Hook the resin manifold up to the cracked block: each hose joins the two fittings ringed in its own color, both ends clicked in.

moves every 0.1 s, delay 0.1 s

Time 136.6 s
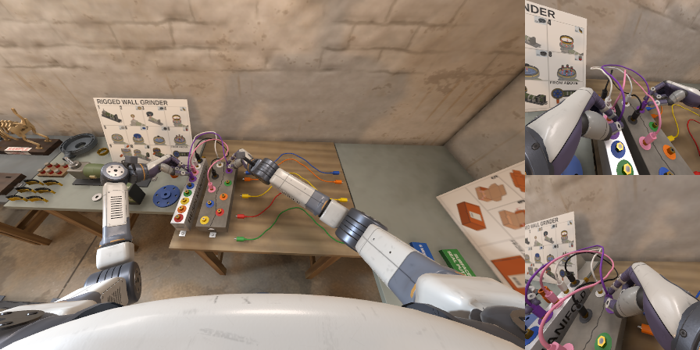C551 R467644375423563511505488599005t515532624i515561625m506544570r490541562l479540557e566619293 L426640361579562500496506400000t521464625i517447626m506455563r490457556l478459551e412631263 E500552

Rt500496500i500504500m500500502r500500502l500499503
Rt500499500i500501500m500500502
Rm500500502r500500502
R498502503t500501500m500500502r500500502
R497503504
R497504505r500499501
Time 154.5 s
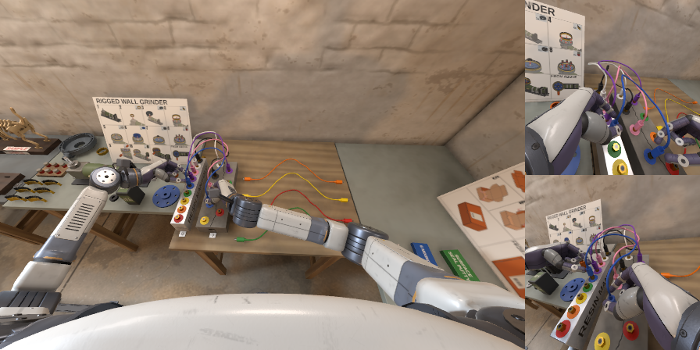C552 R452642333422563505504497600007t516531624i516563626m506543571r490541561l479540556e568625285 L427637351578562497496500400007t516469625i516437626m507456568r490459561l478460555e383614246 E500552

Rm500500502r500498503l500500502 Lt499501500m500500505
Rt499506500i500494500m500501503r500500504l501499503 L501501501l500500502
R501501501r500501503 L502501501m500500502r500500502
Rt499506500i500493500 L502501501t500494500i500506500r500499502l500499502
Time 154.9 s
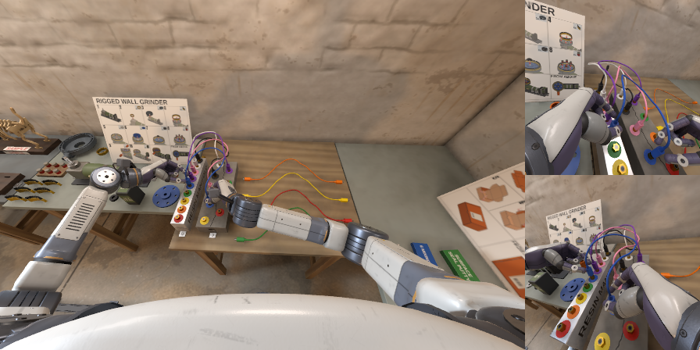C552 R452642333422563505504497600000t515535625i516558626m506543574r490540566l479539559e568625285 L427637351578562497496500400008t515470625i516437626m506457573r490461565l479461558e383614247 E500552

Rt500506500i501493500
Rt500505500i501493500 Li500506500
Rt500503499i501496499 Lt500495500i501506500
Rt501509497i502489497m500500499r500500499l500500499 Lt500495500i501506500
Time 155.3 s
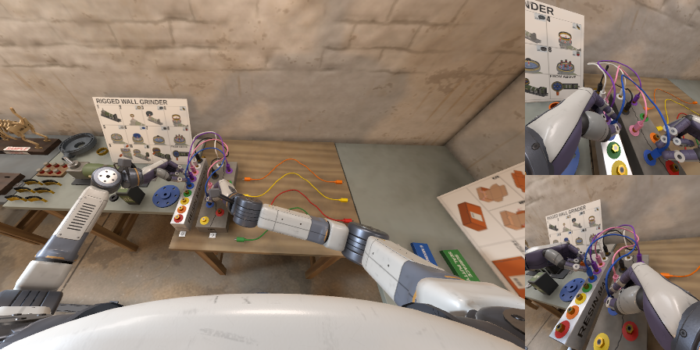C552 R452642333422563505504497600000t515537625i516556627m506543574r490540566l479539559e569624285 L427637351578562497496500400000t515463625i516443626m506457574r490460566l479461560e383614247 E500552

Rt501514495i502485495m500500497r500500497l500500497 Lt499497500i500502500
Lt500494498i501507498
Rt501514496m500500497r500500497 Lt500488496i502514495m500500497r500500497l500500498
Rm500500497r500500497l501501498 Lt501485495i503514495l501500497
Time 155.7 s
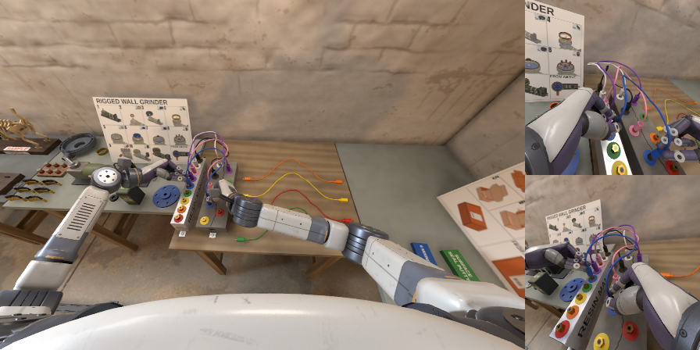C552 R452642333422563505504497600000t515537625i516555626m506543571r490540563l479539557e569624285 L427637351578562497496500400000t515464625i516447626m506457573r490460566l479461559e383614247 E500552

Rm500500497l501501498 Lm500500497r500500497
Rm500500497r500500497l501501498 Lt501483495i502512495m500500497r500500497l501499497
R500501501m500500497r500500497l500500498 Lm500500497r500500497
hold
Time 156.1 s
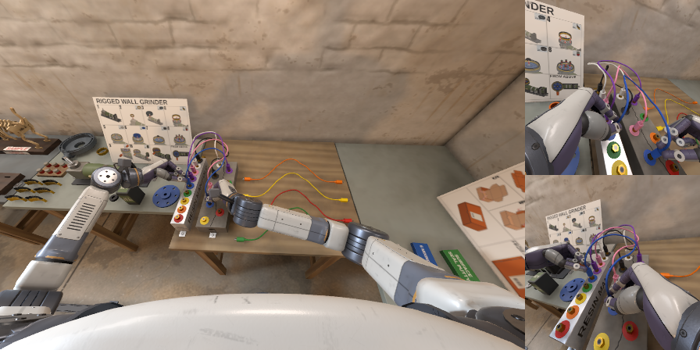C552 R452642333422563505504497600000t515538625i516555626m506543567r491540559l479540554e569625285 L427637351578562497496500400000t516465626i517449625m506457569r490460561l479460555e383614247 E500552

R499503500m500500497r500501497l500500498 L500501501t500482495m500500497r500500497l500500498
R499505499 L500502500
R499508499 L499503499i502512496m500500497r500499497l500500498
R500511500m500501498r499501499l500501499 L498506498
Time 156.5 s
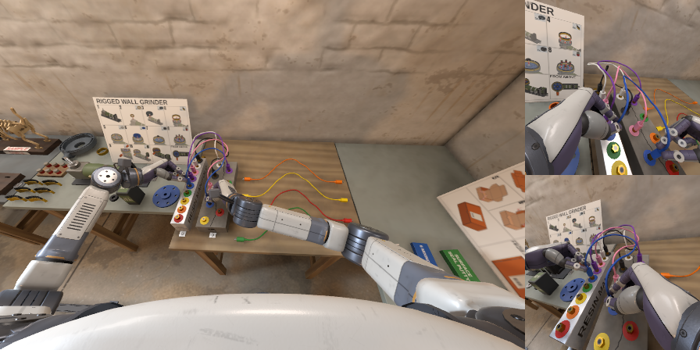C552 R452643333422562506504496600000t516538625i516555626m506543564r491541557l479540552e568625285 L427637351578562497496501400000t516465626i517449626m506457565r491460558l479460553e383614247 E500552

R500513500 L498509499t500481494i502513495m500499497l500499498
R500515500 L498512500499500501500r499499498
R500515501m500501499r500502499l500501499 L498515501
L498516501t499484496i502510497m500499500r499499499l500499500
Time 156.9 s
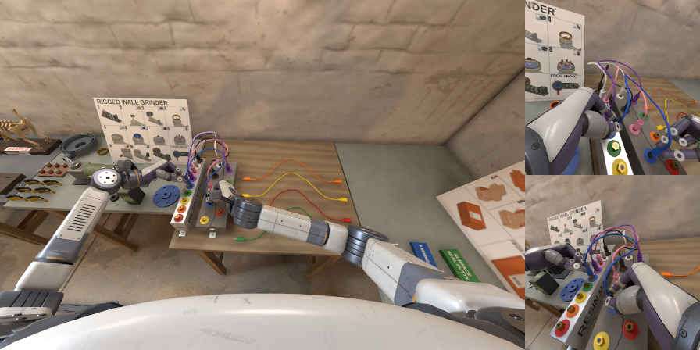C551 R452643334421561506504496600000t517537625i516555626m506545563r490542556l478542551e568626285 L426638352578562498496501400000t518465626i517449626m506456563r490459556l479459551e383615248 E500552

L499517501
Lm500500502r500499502l500500501
hold
hold
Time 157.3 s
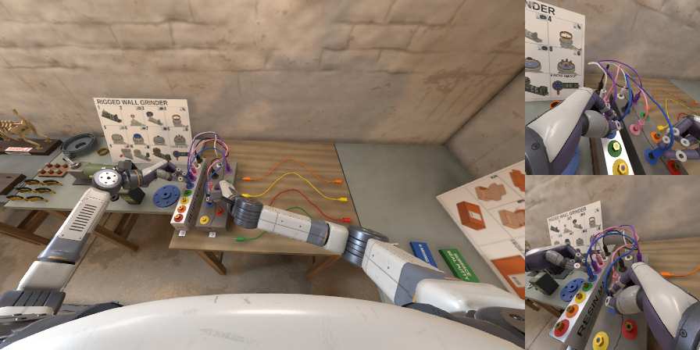C551 R452643334421561506504496600000t518537625i516555626m506545562r490543556l478542551e568626285 L426638352578562498496502400000t520464626i518448626m506456565r490458558l478459552e383615248 E500552

R498514502 L497515501
R498515502
R497517502 L496515502m500500501r500501501l501500501
R498519502
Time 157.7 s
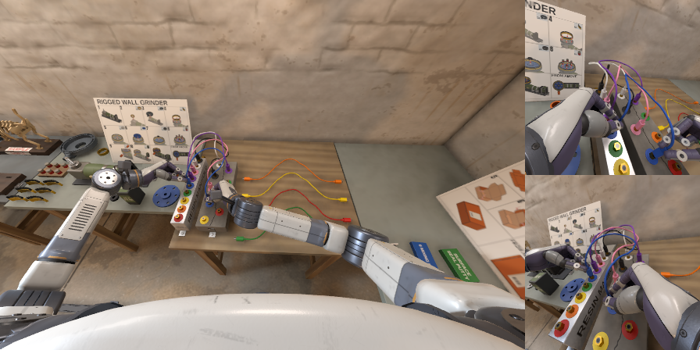C551 R451644334421561506504495600000t518537625i516555626m506545562r490543556l478542551e567626285 L425639353578562498496502400000t520463626i518448626m506456565r490458559l478459553e383615248 E500552

R498519501
R499519501
hold
hold
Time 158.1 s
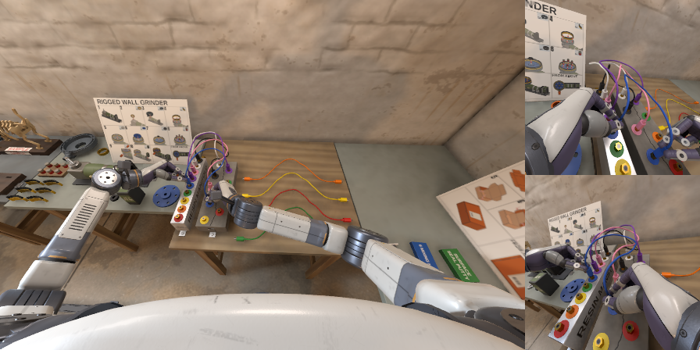C551 R451644334421561506504495600000t519538625i516555627m506545562r490543556l478542551e567626284 L425639353578562498496502400000t521463626i518448626m506456566r490458559l479459553e383615249 E500552

R499521500 L499516500
R499523499 L498518500
R500525499 L498519499
L499520499
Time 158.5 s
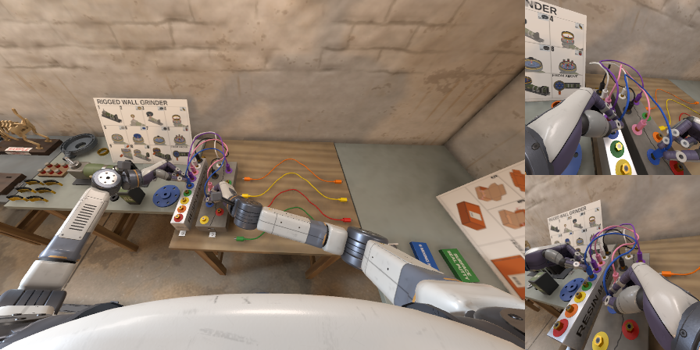C551 R451645334421561506504495600000t519538625i516555627m506545562r490543556l478542551e567627284 L425639353579562498496502400000t521463626i518448626m506456566r490458559l479459553e383615249 E500552

R500522501
hold
hold
R499516501t497515495i503483494 L501512500m500500501
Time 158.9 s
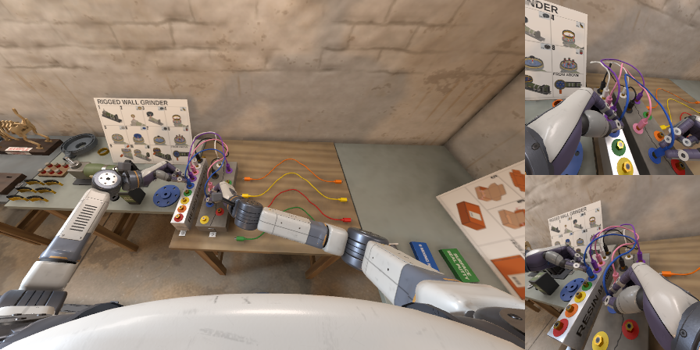C551 R452645334421560507504494600000t519538625i516555627m506545562r490543556l478542551e567627284 L424640353578562498496502400000t521463626i518448626m506456566r490458559l479459553e384616249 E500552

R499510501t497517494i503481493e500498504 L501507500l500501501
R499505501e500496505 L501504500r500500501
R499501501t497518494 L501501500m500501501
R499500501 L501500500
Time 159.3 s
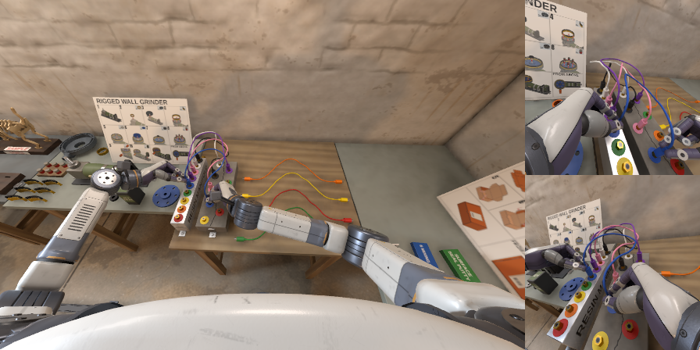C552 R452644333422562506504496600000t518538625i516555627m506545562r490543556l478542551e568625284 L425639351578562497496500400000t520463626i517448626m506456567r490459560l478460554e384615247 E500552

R499500501 L501500500t496487496i501511496l501500501
R500500500t499512495i502488495m500499503r500499502l500499501 L500500500t497492497i500506498m500500502r500501502l501500502
R502500500t498501498i500500499m500498507r500499504l501498505 L498499500t497502498i499496499m500500505r500500502l500500503
R509495500t498493499i499509499m500500508r500496507l501497506 L492494501t498509498i499489499m500500506r500499503l500500503
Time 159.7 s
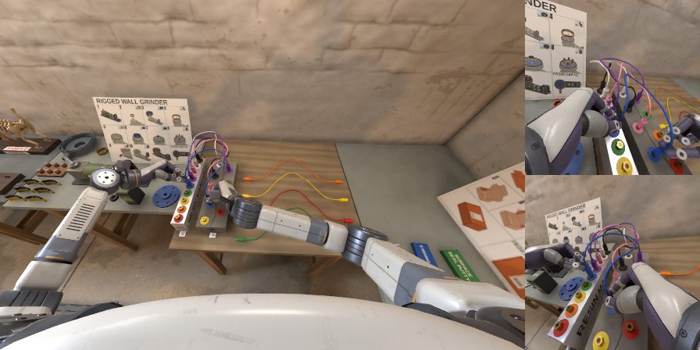C552 R453644333422563505504497600000t517537625i516556626m506544567r490542559l478540553e569625284 L425639351578563496496500400000t516461625i517447625m506457571r490459562l478460556e384614247 E500552

R518487500t498491499i499509499m500500508r500498508l501498507 L486486501t498511499i498487499m500500505r500499503
R527477499500500498500t498491499i499509499m500500505l500499504 L482471501501500502500t499509500r500500502l500500502
R532473498500500494500t499496500i499504500m500499504e526483513 L484460500501500506500t500504500i499496500
R537471498500500488500t500499500l500500501e526476520 L490452500503500511500i500499501r500501501
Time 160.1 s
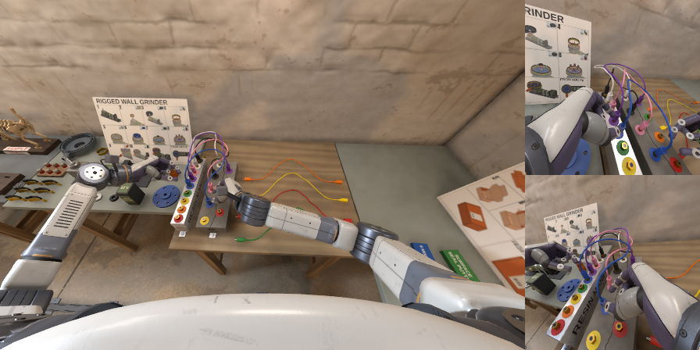C552 R463635332426567506505497600011t515528624i515565625m506544574r490540565l478539559e577622286 L418627351575567497496501400010t515471624i515436625m506456574r490458564l478460559e379609247 E500552

R540474499499500483500r500500501e524472523 L498452500506499516500l501501501
R545477500499500480500e524470521 L506455500508499518500r500501501
R550479502499500480500e526468518 L512459500510499518500r500501501
R555483504499501481500e530469512 L518466501510498517500
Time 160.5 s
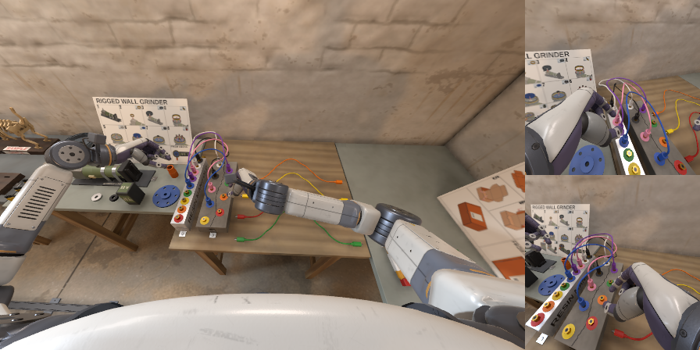C552 R483626332445584505504497600010t515529624i515565625m506543575r490540566l479539559e587610294 L420610352556582507496511401010t515471624i515436626m506456574r490460566l479461560e371597248 E500552

R557487506499501482500e533470507 L522474501509498516500
R558492506499500482500 L528482499509497516500
R558496504499500482500 L533490496509497516500
R558501501499500482500 L538496493509497515500
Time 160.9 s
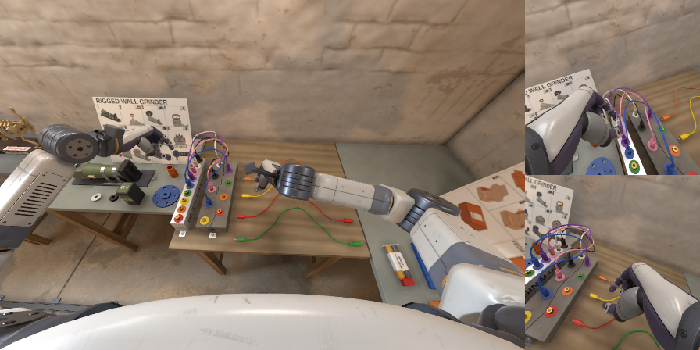C552 R504624334464593505504497600010t515529624i515565625m506543575r490540566l479539559e601599294 L429603351539590518496521402010t515471624i515436626m506456574r490460566l479461560e370594251 E500552

R558506498499501482500e534478487 L539499491510496515500
R558510495499501482500e534479484 L541501489510496515500
R557512492499501483500 L541500488509495516500
R556515489498500483500 L541500486508495515500
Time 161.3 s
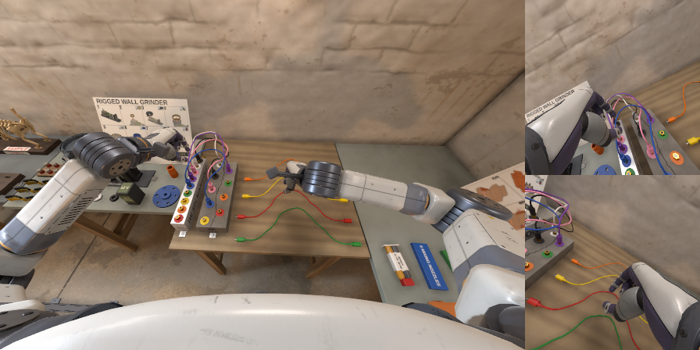C552 R530628331490599504505497600010t515529624i515565625m506543575r490540566l479539559e614591288 L446603347515593533496534406010t515471624i515436626m506456574r490460566l479461560e377602259 E500552

R555517486499500484500 L540500483508494515500
R553519484499500484500 L539501479505494514500
R553519482499501484500e525486472 L539500476503494514500
R552519481499501484500e523485473 L538501474501494514500
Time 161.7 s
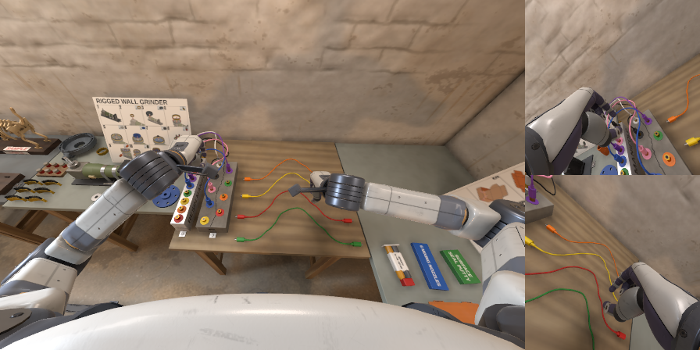C552 R553635325512599502504498600010t515529624i515565625m506543575r490540566l479539559e625587277 L461603339495591540496540409010t515471624i515436626m506456574r490460566l479461560e392612273 E500552

R551519481499501484500 L537505473500494514500
R543519481499500485500 L535510474498495513500e559524522
R535516482499500486500 L531515476495496512500e579548488
R529515482500500487500 L527522476493496511500e590559459
